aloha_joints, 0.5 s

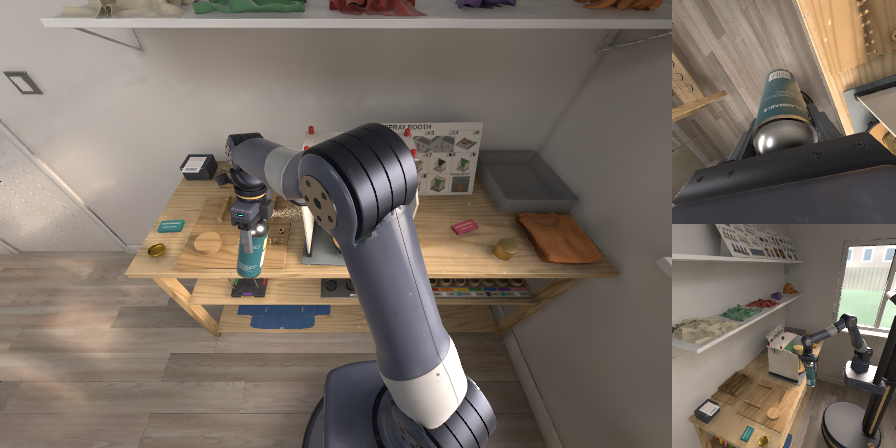R joints -39 40 66 14 80 137, 417 357 276, -23 11 -97, 95 -17 -25, 65. Torso joints 583. Base. Head 0 49. Camera 19 155 786, 66 0 -75, 0 -100 0
[-0.681, 0.698, 1.158, 0.241, 1.404, 2.384, 0.59, 0.583, 0.000, 0.000, 0.000, 0.001, 0.850]

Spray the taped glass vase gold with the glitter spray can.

[-0.664, 0.774, 1.236, 0.281, 1.262, 2.314, 0.50, 0.583, 0.000, 0.000, 0.000, 0.002, 0.850]
